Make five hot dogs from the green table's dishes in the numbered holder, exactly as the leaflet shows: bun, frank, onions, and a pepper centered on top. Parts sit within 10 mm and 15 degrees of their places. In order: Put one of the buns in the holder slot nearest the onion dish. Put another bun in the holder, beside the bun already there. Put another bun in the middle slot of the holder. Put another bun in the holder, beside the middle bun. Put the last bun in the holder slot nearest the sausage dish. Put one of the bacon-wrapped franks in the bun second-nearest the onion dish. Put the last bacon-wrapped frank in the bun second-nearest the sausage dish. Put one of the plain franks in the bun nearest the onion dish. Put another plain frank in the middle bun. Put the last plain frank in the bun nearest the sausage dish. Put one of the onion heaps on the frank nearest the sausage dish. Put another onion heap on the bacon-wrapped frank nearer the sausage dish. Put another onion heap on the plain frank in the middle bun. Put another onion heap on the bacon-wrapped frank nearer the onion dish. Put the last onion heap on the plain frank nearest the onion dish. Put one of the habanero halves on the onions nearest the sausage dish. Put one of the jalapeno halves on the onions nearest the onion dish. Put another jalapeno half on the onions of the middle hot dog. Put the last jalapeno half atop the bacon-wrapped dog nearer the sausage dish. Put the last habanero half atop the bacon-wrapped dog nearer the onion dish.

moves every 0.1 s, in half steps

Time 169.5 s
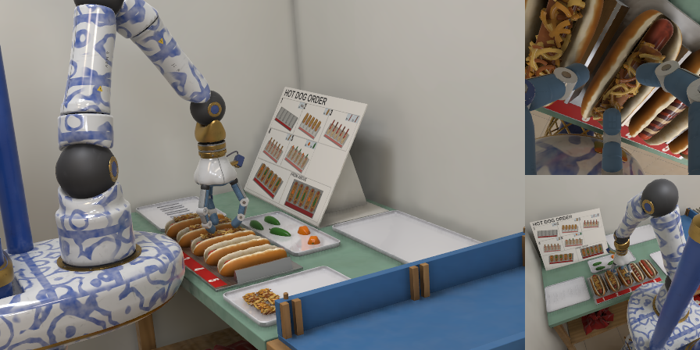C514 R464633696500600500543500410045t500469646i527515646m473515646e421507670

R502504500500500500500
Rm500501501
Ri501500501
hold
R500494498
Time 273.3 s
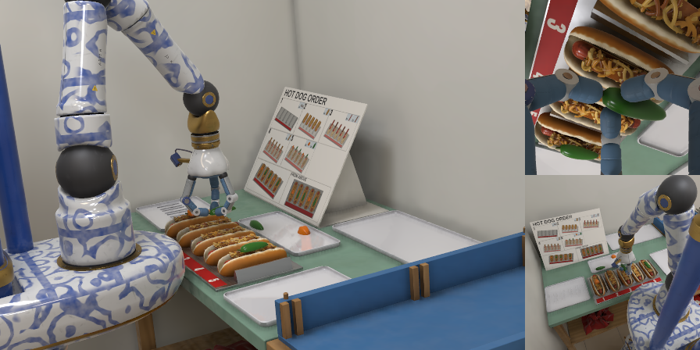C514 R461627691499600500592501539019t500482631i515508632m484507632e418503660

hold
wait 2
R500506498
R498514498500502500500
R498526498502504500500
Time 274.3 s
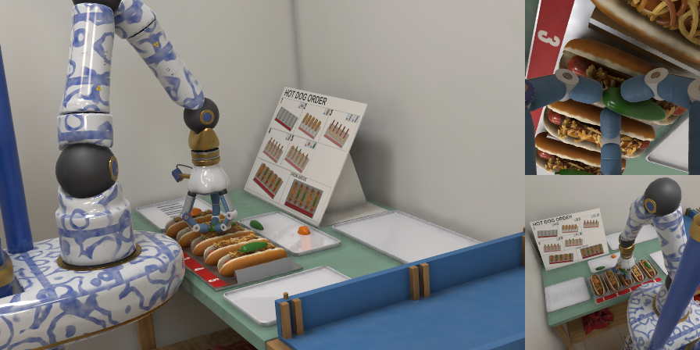C514 R461636691499600500594500535019t500482631i515508632m484507632e420506668

R500512500
Rt500497501i500501500m500502500
Rt500493501i505504500m495505500
Rt500490502i509506501m492506501
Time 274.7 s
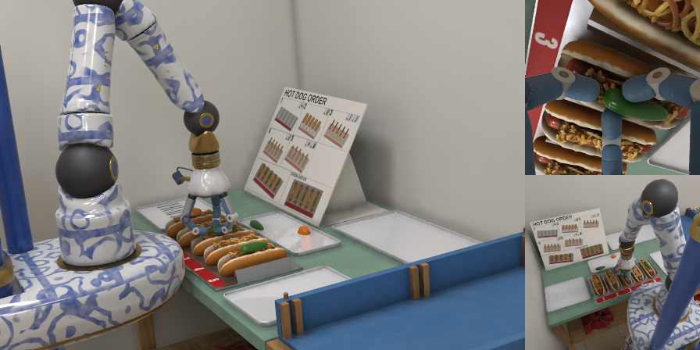C514 R461637691500600500594500535025t500478632i517509632m482510632e420507670

Rt500492501i509506501m492506501
Rt500494501m494504501
Ri503502500
Rt500497501
hold
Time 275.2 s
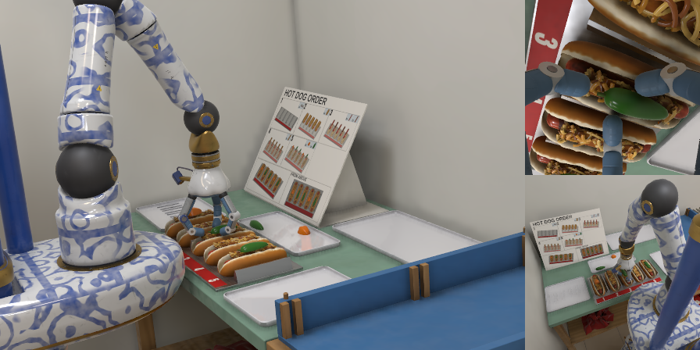C514 R461637691499600500594500535041t500471633i525514633m475514633e420507670

hold
hold
Rm501500500
Rt500500501i499500500
Rt500501500
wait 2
R500492500
R500482502500502500500t500503500i498499500m502498500
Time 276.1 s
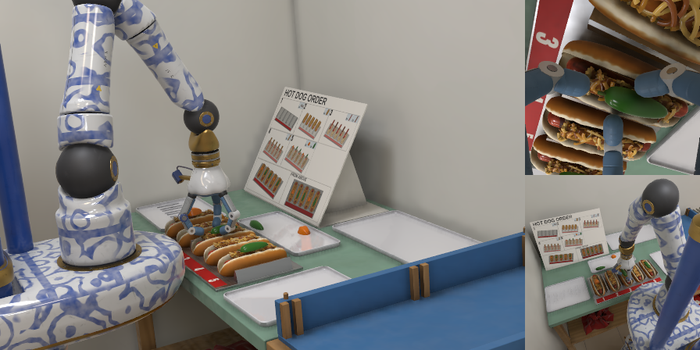C514 R460636691499600501594500534040t500472633i524514633m476514633e420506669

R505474511500512500500t500502499i497498498m503498498
R511472522500522500500t500506497i493495496m507495496
R519478537500536500500t500501499i499499499m502499499
R526486550500550500500t500503499i496498499m504498499
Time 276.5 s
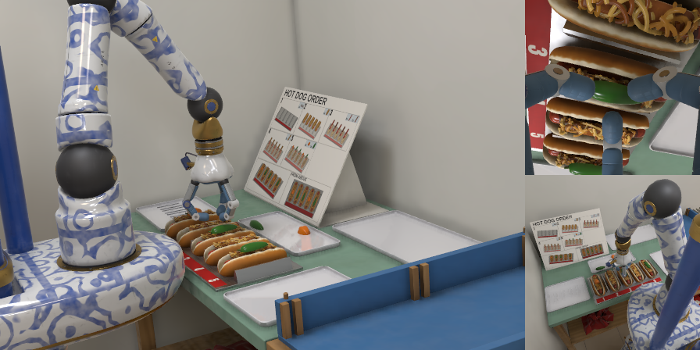C514 R463631697499600501599501514030t500476631i520511630m481511631e418506669

R530496559500560498500t500498502i503502503m497502503
R531504563500564498500m497501502
R531506565500564500500
R533504564502564500500e493540567
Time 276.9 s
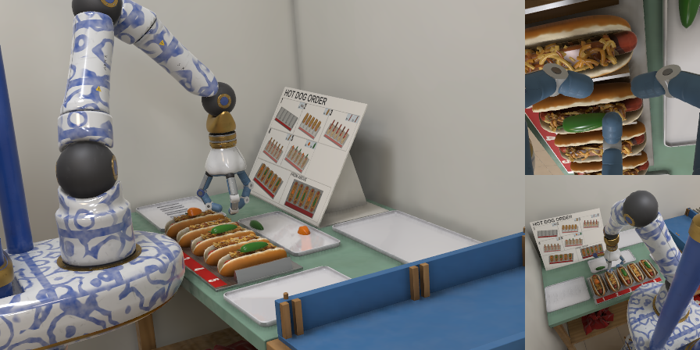C514 R470631710499600500594501467035t500474633i522513633m478512633e417512682

R533504564502564500500
R531506565502566498500
R531506565502566498500
R531504563502564498500
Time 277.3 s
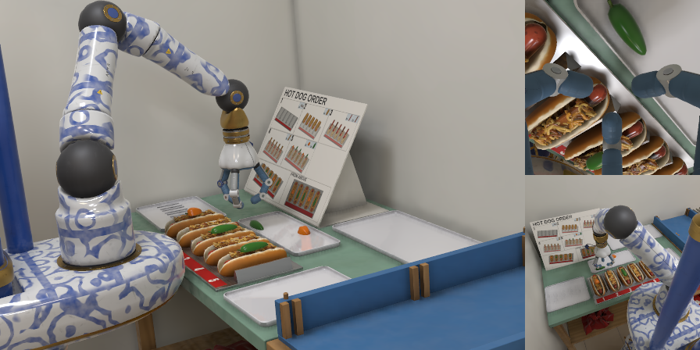C514 R477633724500600500567500426035t500474633i522513633m478512633e416522696

R527504557502558500500
R523504548502548500500
R518504533502534500500
R511502520502522500500
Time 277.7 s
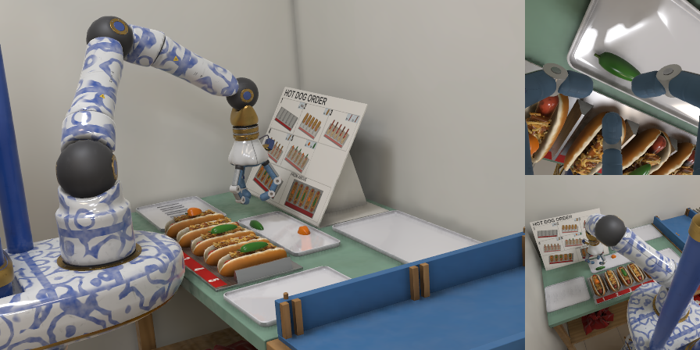C514 R481634734499600500540500408035t500474633i522513633m478512633e417531703

R505500511
R501500504500502498500
hold
R500500498500500500500
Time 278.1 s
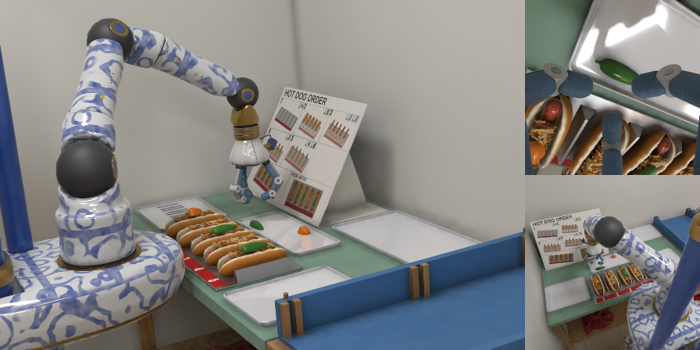C514 R482634735500600500538500407035t500474633i522513633m478512633e417532704

hold
R500508498
R497516497
R497528495502498500500
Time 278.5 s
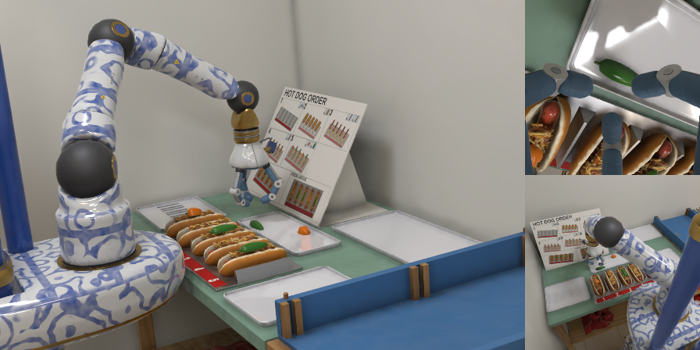C514 R481636734500600500538500408035t500474633i522513633m478512633e417532705

R497536495502496500500
R497538495
R497534497e503518512
R500526498e500516510
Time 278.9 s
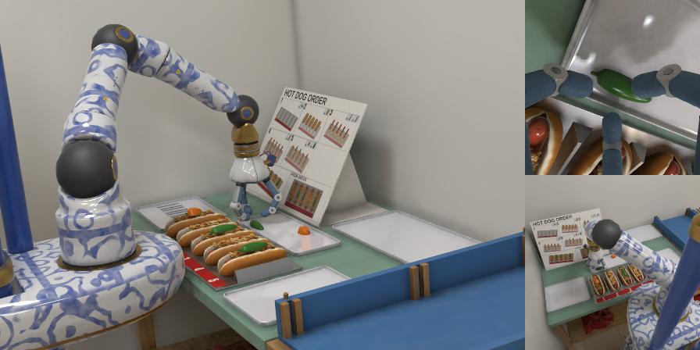C514 R481644733500600500539500408035t500474633i522513633m478512633e419535707

R500518498
R500512498
R500508500
hold
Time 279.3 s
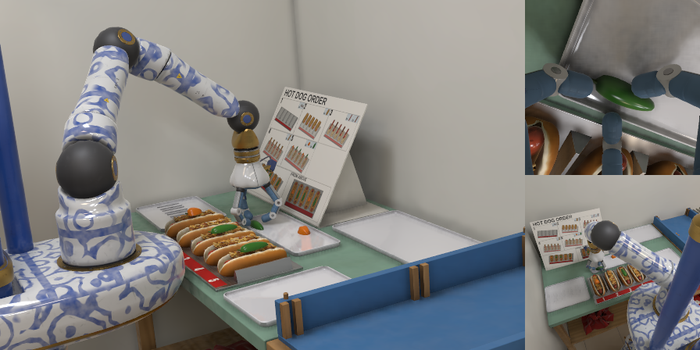C514 R481647733500600500539500408035t500474633i522513633m478512633e419537708

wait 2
Rt500502500i498499500m502500500
R500498500t500504499i496498498m503499498
Rt500503500i498499500m502499500
Rt500505500i496497500m504498500
Ri496498501m503498501
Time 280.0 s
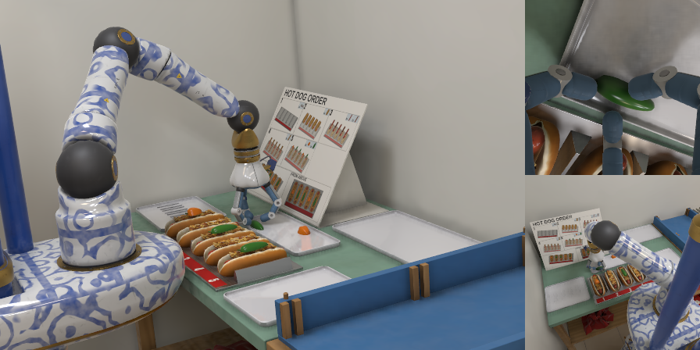C514 R481646733500600500539501408030t500477632i520511632m480512632e419537708

Ri496497500m504498500
Rt500503500i496498500m504498500
Rt500500499i498499498m502499499
Rt500503498i495497497m504497497
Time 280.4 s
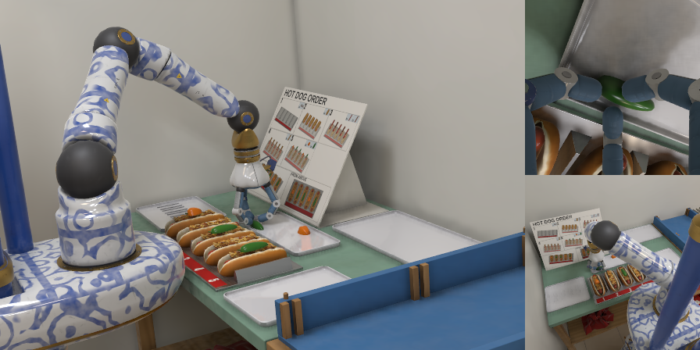C514 R481646733500600500539501408020t500481633i515509633m484509632e419537708

Rt500499500i499500500m500499500
Rt500501500i497499499m502498499
Rt500500502i502501502m500500502
Rt500501500i499499500m501500500
Rt500503499i497498499m503499499
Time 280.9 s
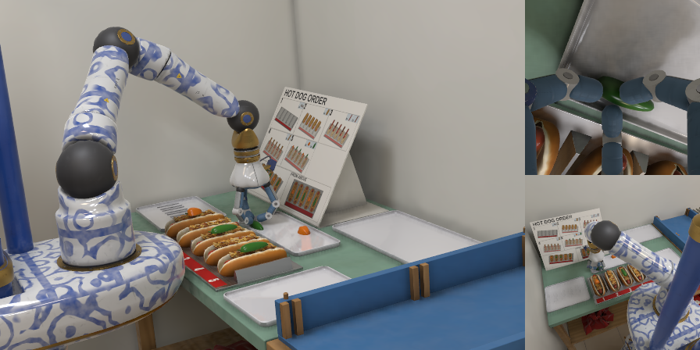C514 R481646733500600500539500408017t500482633i513508632m486508632e419537708

Rt500501500i501501501m500501501
Rm499501501
R504500499i502502501
R510500500m499501501
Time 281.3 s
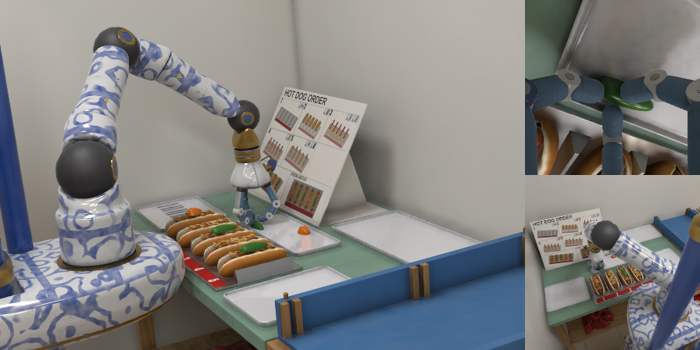C514 R481646733500600500539500408017t500484632i514508633m486508632e419537708

R515500501i501500500
R519500502
R521500501
R519498502
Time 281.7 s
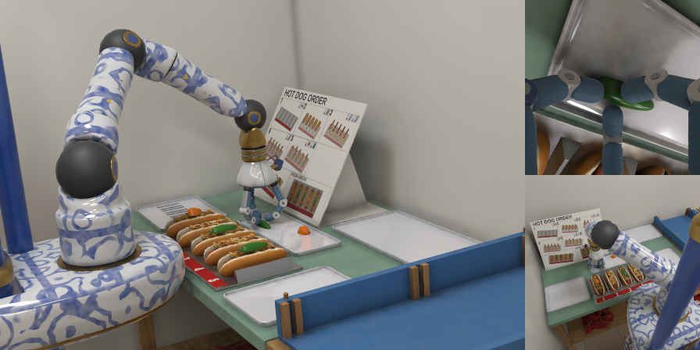C514 R485646733500600500539501408018t500483633i515508633m485509633e422538708

R515500501
R513500501t500497500i502501500m498501500
Rt500491501i507504500m493504500
Rt500491500i507504500m492504500
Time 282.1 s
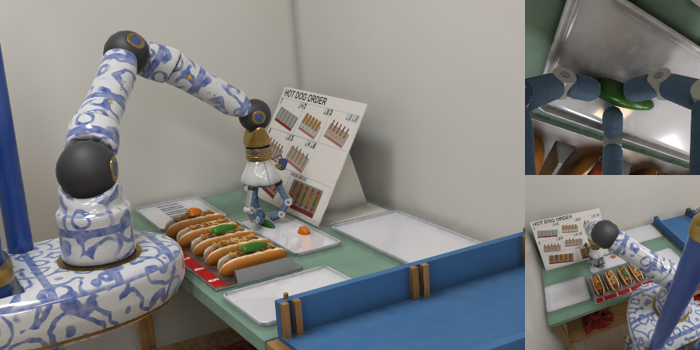C514 R487647734500600500539501408026t500478633i518510633m482511633e424539708

Rt500494500m494503500
Ri503502500
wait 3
R500498500
R500494500
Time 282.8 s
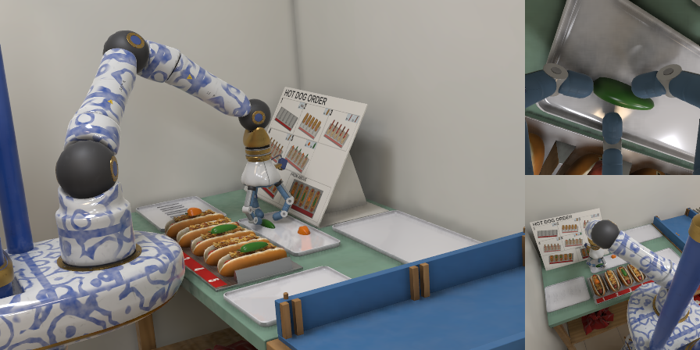C514 R487646734500600501539501408035t500474633i522513633m478513633e424539708

R500488500
R500486500
R500486500
hold
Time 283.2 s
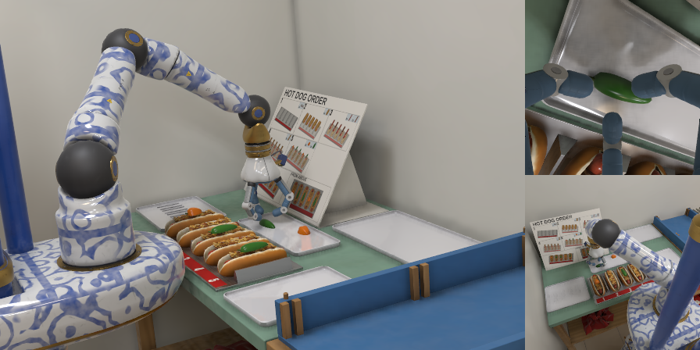C514 R487644734500600501539501408035t500474633i522513633m478513633e423538708

hold
hold
R498502500500494500500t500497500i503501500m498502500
R498504500500490500500
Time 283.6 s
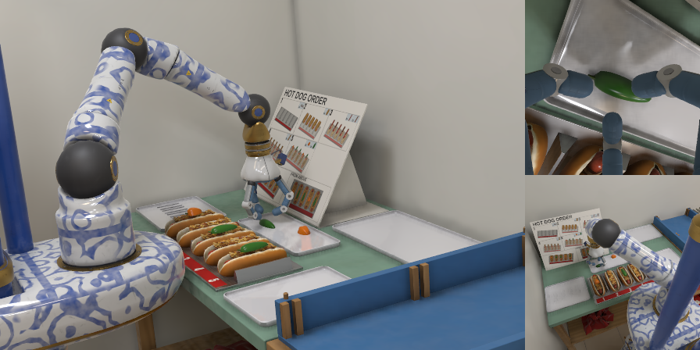C514 R487644734500600501541501409036t500474633i522513633m478513633e423538707

R498510500498490500500i502501500
R496516501498490500500
R498520500500492500500
R500520500500496500500
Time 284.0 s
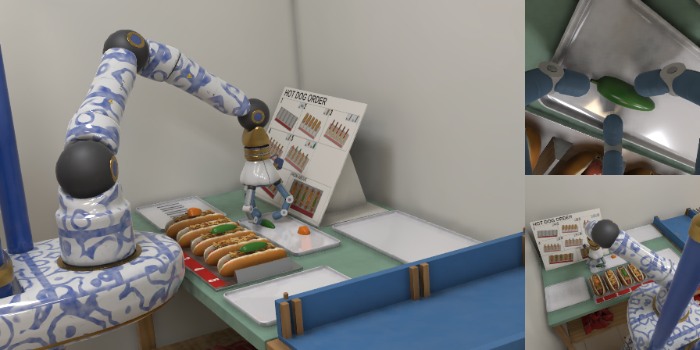C514 R487646734500600500547500412041t500471633i524514633m476514633e424539708

R500516500500498500500
R500510500
hold
hold
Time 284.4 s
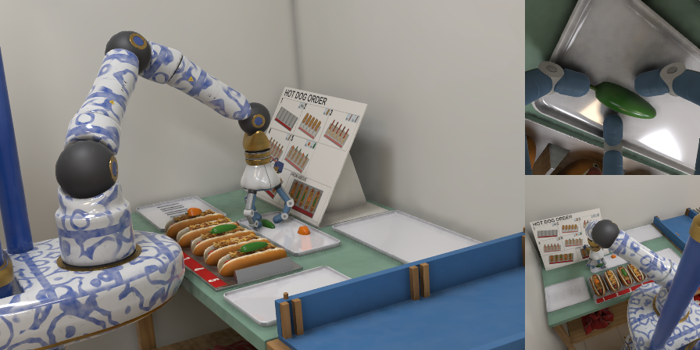C514 R487649734499600501548501412041t500471632i524514633m476514633e425540708

hold
R500506500498500498500t500504501i497499500m503498500
Rt500507500i495498500m504497500
Rm504497500
Ri496497500m505497500
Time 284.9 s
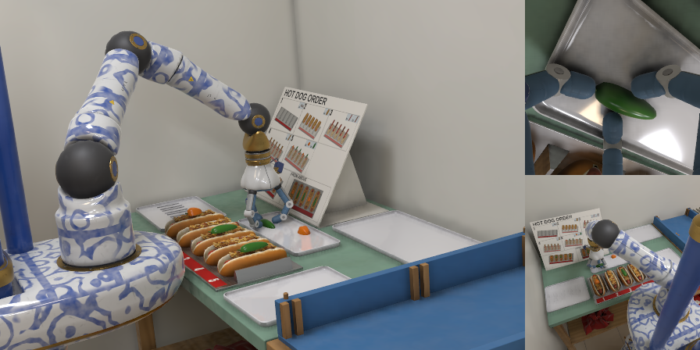C514 R487649734500600500548501412031t500477632i521512632m479512632e425540708

Rt500502500i496497500
Ri496497500m504498500
R500502500t500502500i496498500m504498500
Rt500498500i500500501m500500501
Rt500504498i493496496m507496496
Rt500510494i485492490m514492490
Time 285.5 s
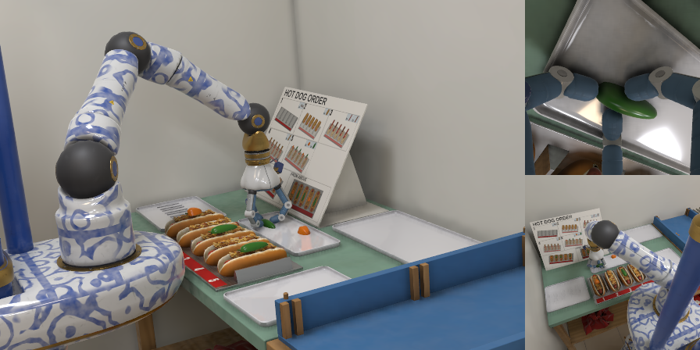C514 R487649734500600500548500412025t500479632i518510633m483510632e425540709

Rt500514491i480489484m520489484
hold
Rt500512492m520491485
Rt500509497i482492488m517492488
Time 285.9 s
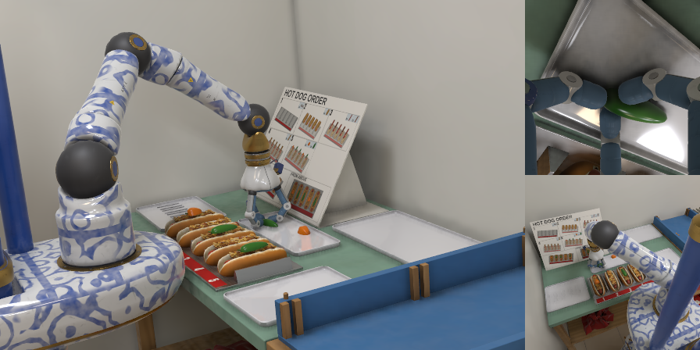C514 R487649734500600500548500412013t500486626i514506630m486506630e425540709

Rt500507499
Rm518492487
Ri482491485
hold
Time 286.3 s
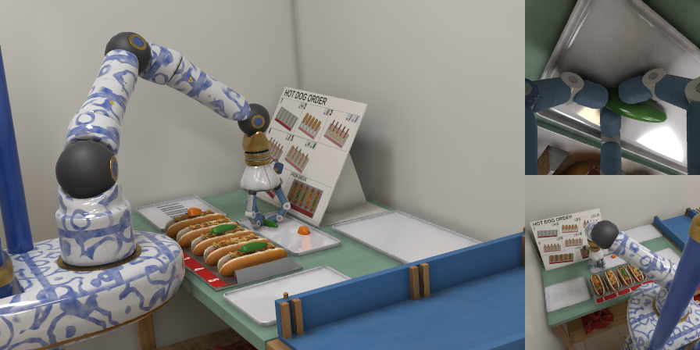C514 R487649734500600500548500412013t500487628i514506631m486506631e425540709

hold
R500496500t500503500i486494489m514494489
R500492498500498500500t500500501i489496492m511496492
R500482498500492500500t500498502i491497494m509497494
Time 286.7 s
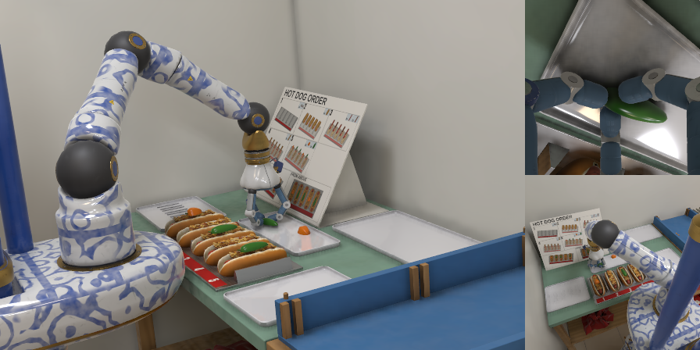C514 R487648734500600500549500413013t500487628i514506631m486506631e425540708

R500472498500484500500t500497503i493498495m507499495
R501470496500472500500t500496503i494500496m506500496
R503472493500460500500t500497503i494500497m505501497e501480487
R506482490498448500500i495501498m505501498
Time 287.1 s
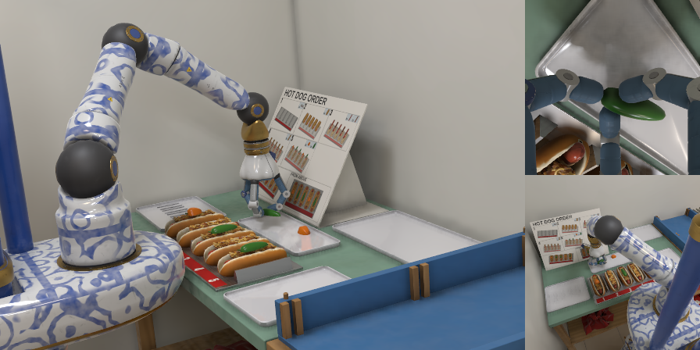C514 R487642733500600500569500427017t500483631i514506631m485506631e424535706

R506492488498440500500t500499500i497500499m503501499
R507498486500438502500i497500499
R507498486500438502500i497500499m503501499
R505500487498436500500i497500499m503501500
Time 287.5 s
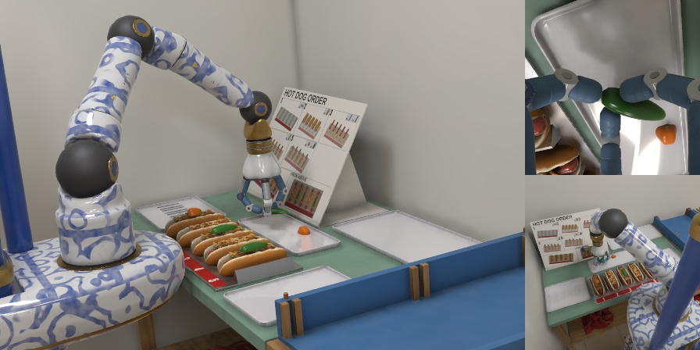C514 R489641730500600500594500466018t500482631i515507632m485507631e428531702

R503498487498438500500i498500499
R499488486500444500500
R490478482500452502500m503500499e497474476
R474466477500462500500
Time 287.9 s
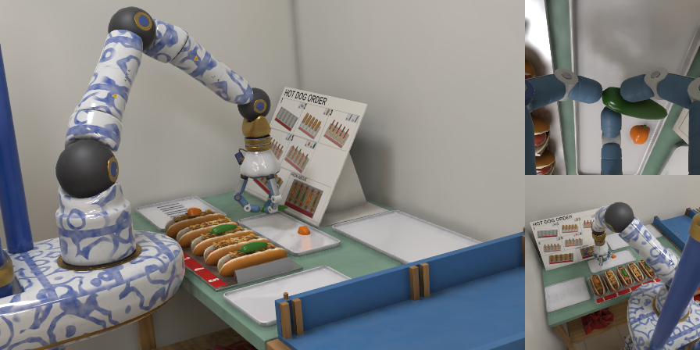C514 R487638727500600500600500506019t500482631i515507632m485507632e430527697

R457458475500470500500i497500499
R439458467498476500500
R425464460498478502500
R414474456498478502500
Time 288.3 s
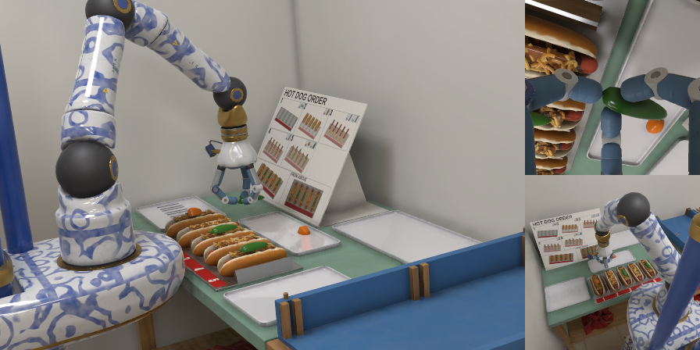C514 R473630719500600501597499525019t500482631i515507632m485507632e422516686

R407482451498476500500m502500499
R414488456498478500500
R426492462498482502500
R446494471498486502500
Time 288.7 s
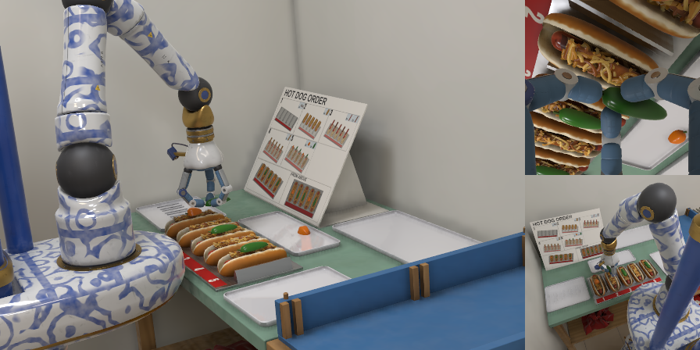C514 R456627710501600501592499540019t500482631i515507632m485507632e415507672

R465496483498492500500
R484498491
R496498499498500502500
hold
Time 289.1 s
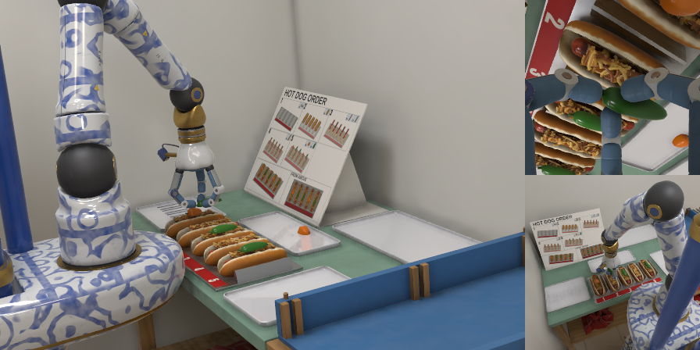C514 R453627709500600500591500542019t500482631i515507632m485508632e414505668

R500500500
hold
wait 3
R498506498500502500500
R498516498500506500500
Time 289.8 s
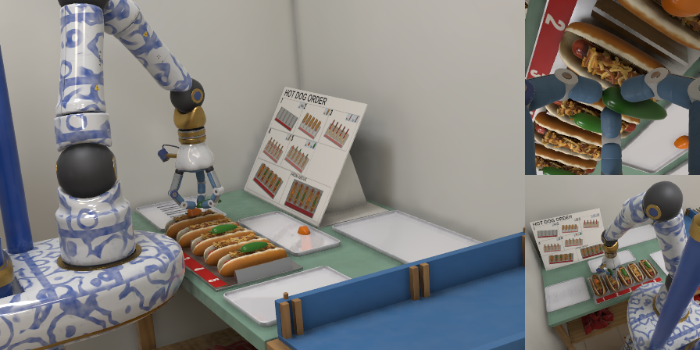C514 R453628709500600500591500541019t500482631i515507632m485508632e414506669

R495526497500508500500
R495534497500510500500
R497534497500510500500
R498530498
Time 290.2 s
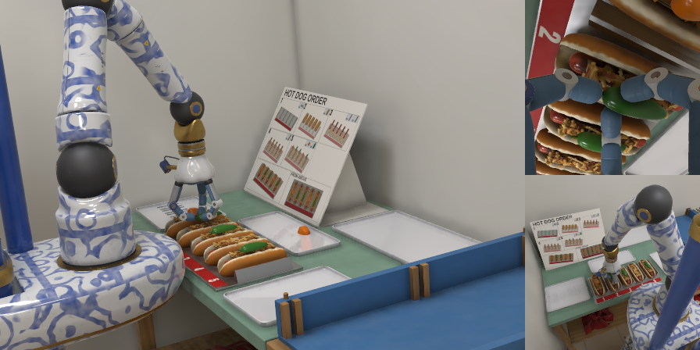C514 R452634708500600499594500535019t500482631i515507632m485508632e414508674

R498520498502502500500e498510519
R500512498i498500499e497506513
R500506500t500497501i500502499m500502499e499502504
Rt500493501i505504500m495504500e500502500
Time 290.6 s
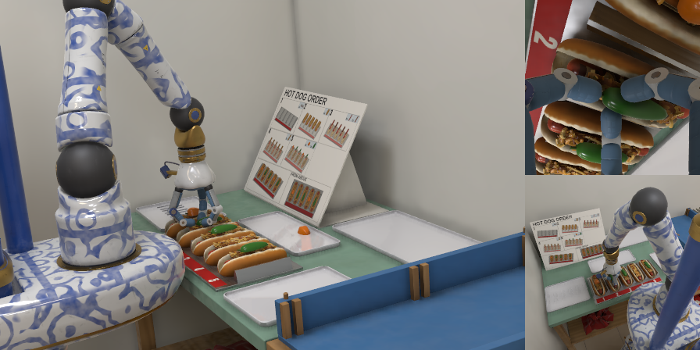C514 R452637708500600500594500534020t500481631i516508632m484508632e414509677

R500500500t500491502i508506501m492506501
Rt500492501i509506501m491506501
Rt500493501i508505501m492505501
Rt500495501i504502500
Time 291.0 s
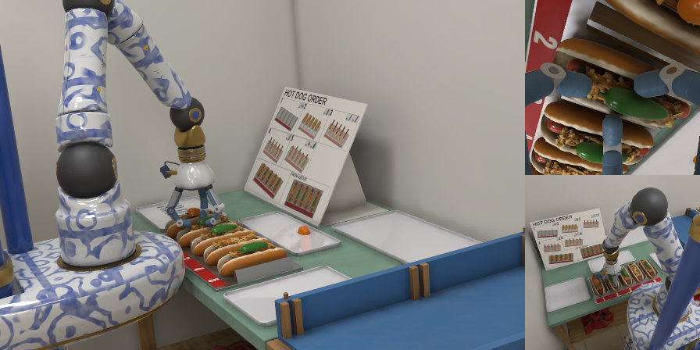C514 R452637708500600500594500534041t500472632i525514633m475514633e414509677

Rt500496502i501500500m499501500
Rt500497501i499499500m501499500
Rt500498501
Rt500499501i499500500
Rt500500501
hold
Rt500501501
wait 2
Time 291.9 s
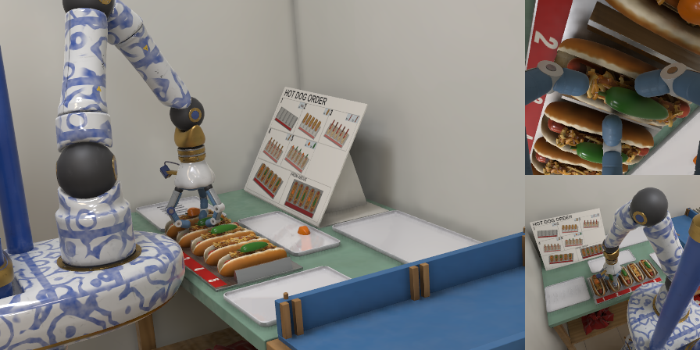C514 R452637708500600500594500534041t500471633i524514633m475514633e414509677

R500494500t500501500
R500486500
R500472500
R500462500
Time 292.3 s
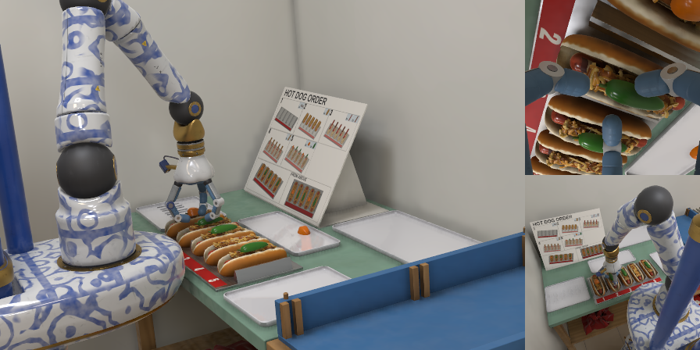C514 R452633708500600500594500534041t500472633i524514633m475514633e413508674

R502456500
R500458500
R500468500
R500480500
